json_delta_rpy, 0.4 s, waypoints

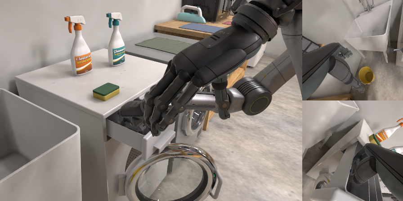R 761 -375 774, -9 -25 -96, 71 -70 12, 28, tips 18 24 148, 18 88 150, 8 52 88, -12 48 79, -25 47 71. L 709 -13 1073, 0 0 -100, -100 0 0, 114, tips 18 13 147, 25 -124 148, 5 -124 149, -15 -125 145, -33 -123 122. Camera 859 302 1291, -21 -85 -49, -98 21 4

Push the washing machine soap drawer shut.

{"right": {"position": {"x": -13.8, "y": 14.3, "z": 76.1}, "rotation": {"roll": 2.1, "pitch": -2.2, "yaw": 0.8}, "grip": 0.17, "thumb": {"thumb_x": 0.0, "thumb_y": 6.3, "thumb_z": 0.0}, "index": {"index_x": 0.0, "index_y": -6.2, "index_z": 0.0}, "middle": {"middle_x": -0.1, "middle_y": 0.0, "middle_z": -0.7}, "ring": {"ring_x": -0.1, "ring_y": 0.2, "ring_z": -0.6}, "little": {"little_x": 0.3, "little_y": 0.1, "little_z": 0.0}}, "left": {"position": {"x": -0.2, "y": 0.0, "z": 0.1}}}
